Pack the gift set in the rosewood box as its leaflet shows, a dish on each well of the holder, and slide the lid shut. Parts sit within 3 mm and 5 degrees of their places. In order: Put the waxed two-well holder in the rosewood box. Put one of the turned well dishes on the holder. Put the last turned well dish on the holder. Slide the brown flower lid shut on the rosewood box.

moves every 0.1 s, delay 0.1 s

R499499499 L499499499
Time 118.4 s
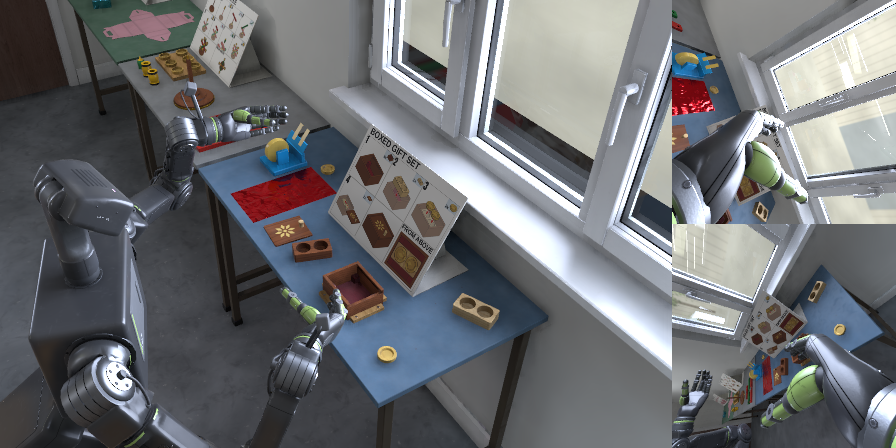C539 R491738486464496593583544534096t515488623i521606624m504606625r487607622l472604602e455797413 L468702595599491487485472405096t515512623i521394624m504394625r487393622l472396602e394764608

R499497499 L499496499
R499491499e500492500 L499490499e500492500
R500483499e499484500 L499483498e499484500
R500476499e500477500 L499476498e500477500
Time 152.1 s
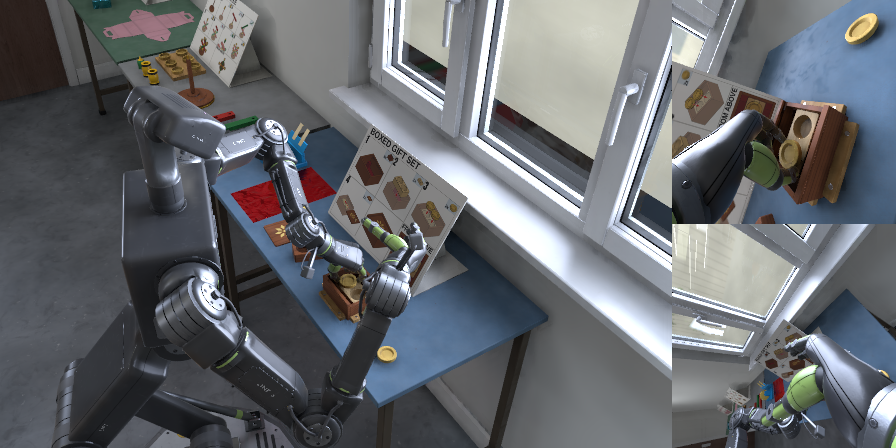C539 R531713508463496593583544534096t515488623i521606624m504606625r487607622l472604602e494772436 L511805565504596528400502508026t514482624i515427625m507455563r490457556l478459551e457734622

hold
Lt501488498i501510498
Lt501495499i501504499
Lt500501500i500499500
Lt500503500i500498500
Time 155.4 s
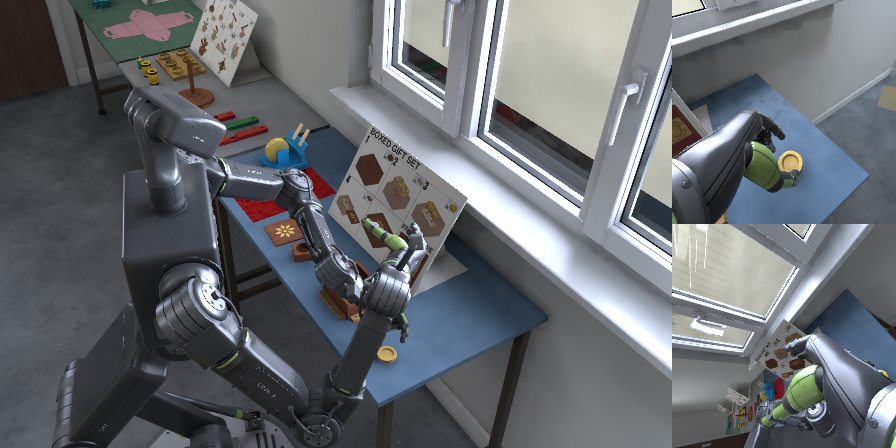C539 R531713508463496593583544534096t515488623i521606624m504606625r487607622l472604602e494772436 L533804511513591460404502473037t515489624i515417625m507457574r490460566l479461560e474755595

L498521501e496508497
L499520501e497506497
L500512501
hold
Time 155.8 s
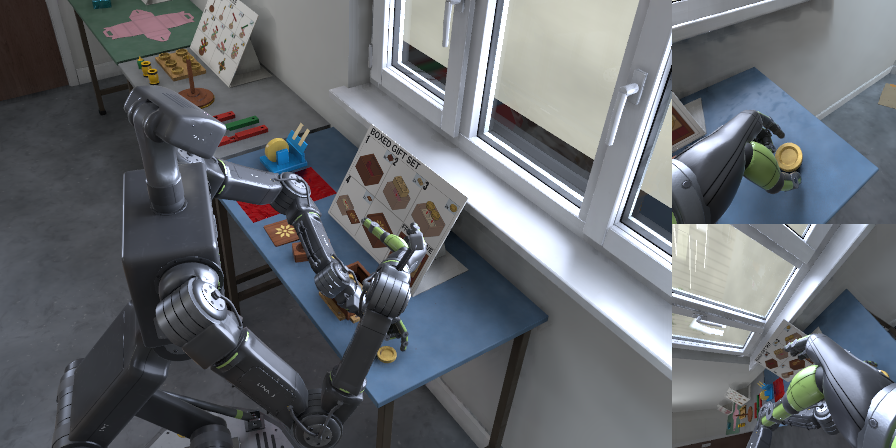C539 R531713508463496593583544534096t515488623i521606624m504606625r487607622l472604602e494772436 L533813511513591460404502473040t515491624i515416625m507457574r490460566l479461560e472757594

L499499500
hold
Lt500495500i500504500
L499499500t500494500i500506500
hold
Lt500496500i500505500
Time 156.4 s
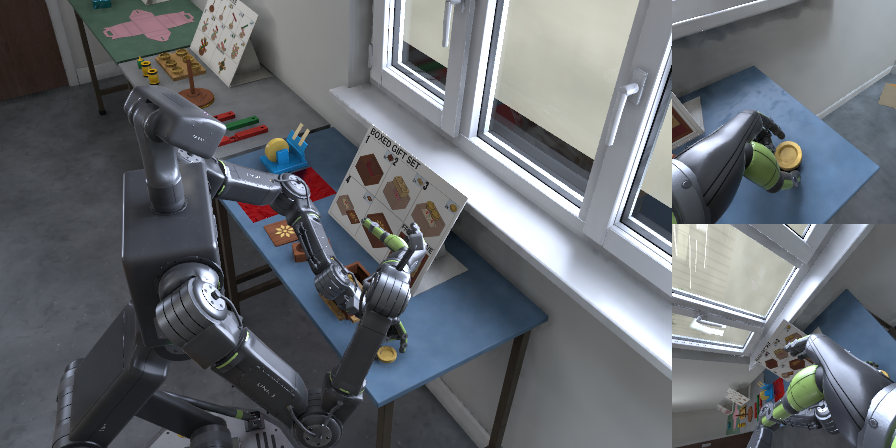C539 R531713508463496593583544534096t515488623i521606624m504606625r487607622l472604602e494772436 L533813511513591460404502473033t515487624i515420625m507457574r490460566l479461560e472758594

Lt500497500i500505500
Lt500497500i500505500
Lt500497500i500505500
Lt500496500i500501500
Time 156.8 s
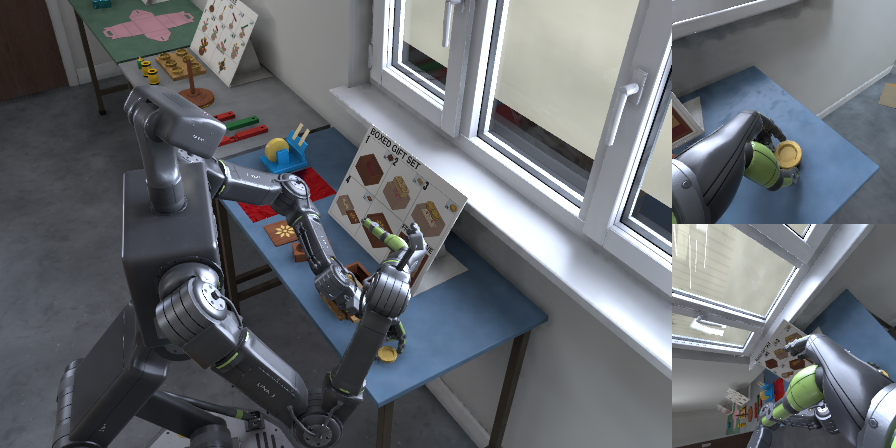C539 R531713508463496593583544534096t515488623i521606624m504606625r487607622l472604602e494772436 L533813511513591460404502473027t515483624i515425625m507457574r490460566l479461560e472758594

Li501503500l500500499
Lt501492499i501508499m500500498r500500498l500500498
L499498500t501488498i502513498m500500497r500500497l501500497
L498488501500501500500m500500497
L498476504500503500500t501487498i501514498m500500497r500500497l501499497
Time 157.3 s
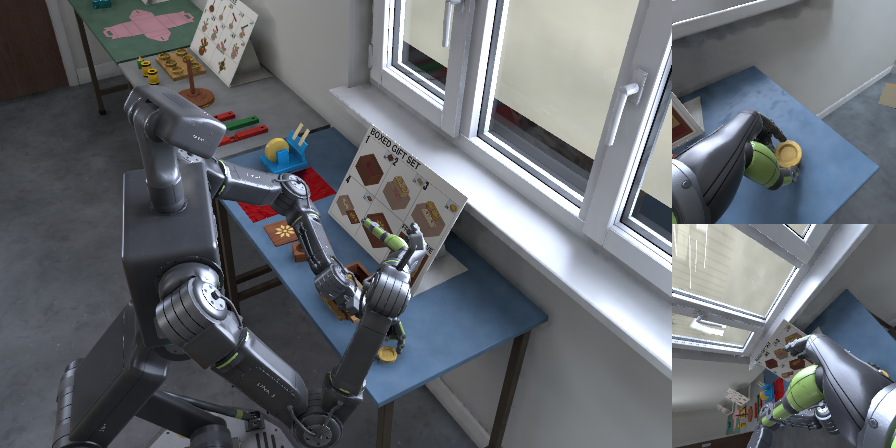C539 R531713508463496593583544534096t515488623i521606624m504606625r487607622l472604602e494772436 L533811511513591460404502473025t515482624i516426625m507457571r490460563l479461557e472757594

L494470517500505500500t501487498i501514497m500500497r500500497
L488469532500508499500m500500497l501500498e488473538
L484472542500510499500m500500497r500500497l500500498
L482477546500510500500
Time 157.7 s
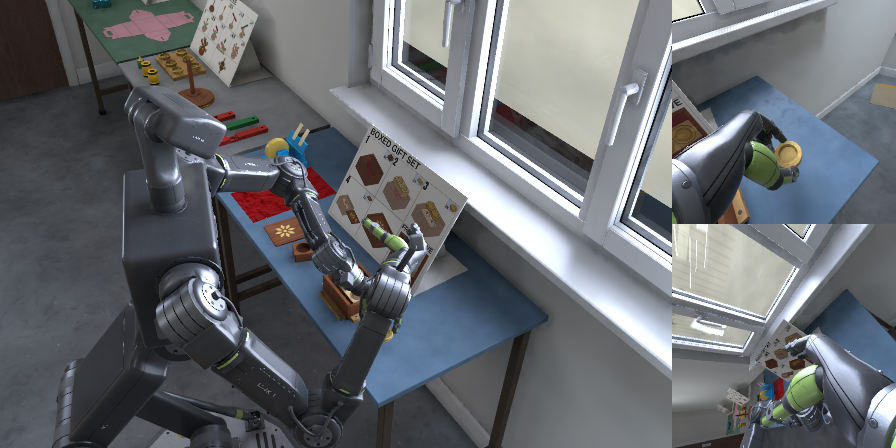C539 R531713508463496593583544534096t515488623i521606624m504606625r487607622l472604602e494772436 L529799523510591459401503484025t515482624i515427625m507457568r490460560l479460555e468747608

L482481548500510501500m500500497r500499497l500500498
L482484548500510500500e463469539
L482488548500510500500i501512498m500500497r500499498l500499498e461467535
L483491547500510500500
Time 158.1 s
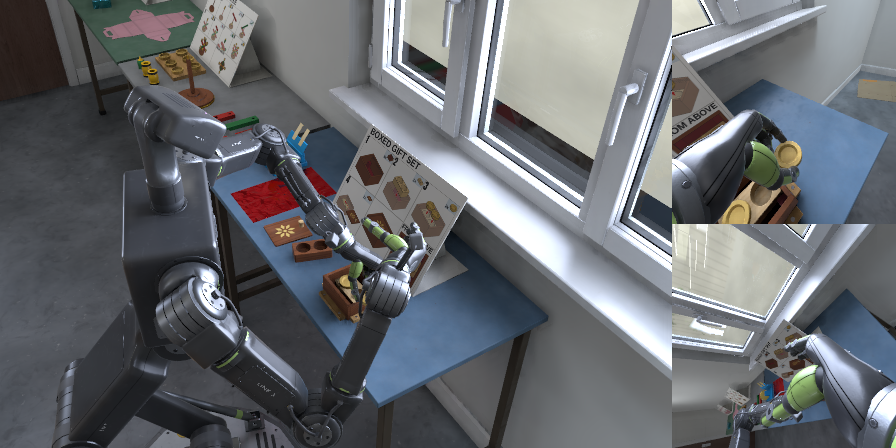C539 R531713508463496593583544534096t515488623i521606624m504606625r487607622l472604602e494772436 L521792544503591459400503498025t515482624i515427625m507457565r490459557l479460552e452734625

L487498537500508500500
L491505523500505500500m500499499r499499499l500499499
L495507511500503501500
L498504505
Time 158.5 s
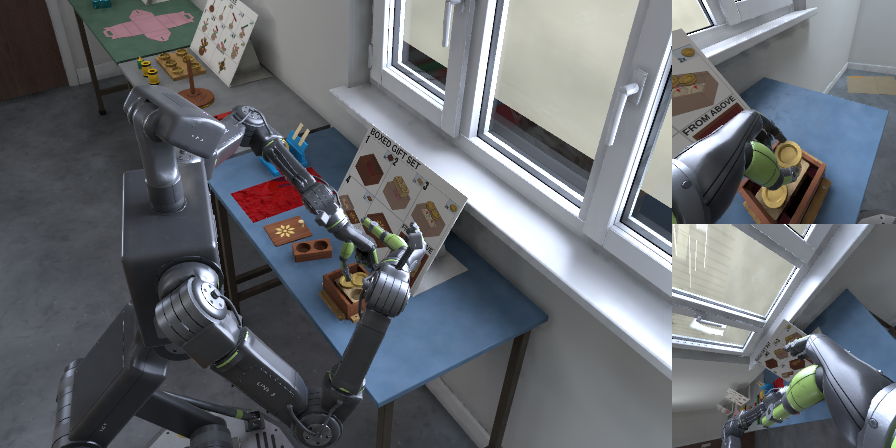C539 R531713509463497593583544534096t515488623i521606624m504606625r487607622l472604602e494772436 L517793555500591458400503507025t515482624i515427625m507456563r490458556l478459551e443729631

L499501502500501500500
hold
hold
L499499499
hold
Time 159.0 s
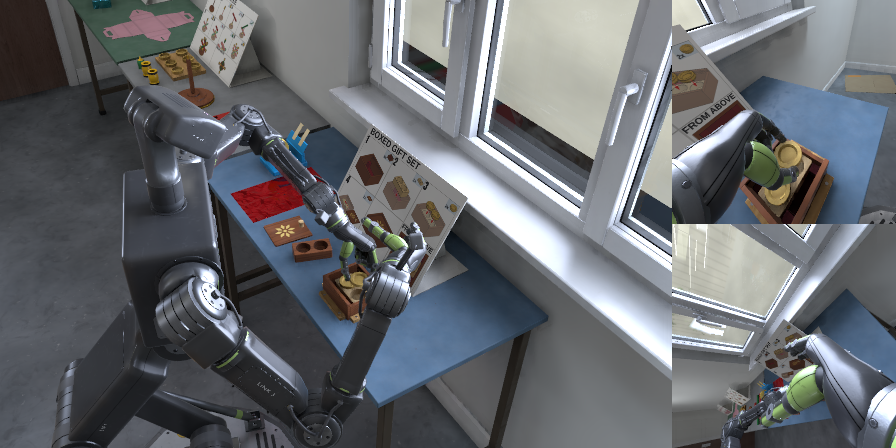C539 R531713508463497593583544534096t515488623i521606624m504606625r487607622l472604602e494772436 L517794556499591458400503508025t515482624i515427625m507456563r490458556l478458551e442728631

hold
hold
L499499498
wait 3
L499508499
L499517499501500501500
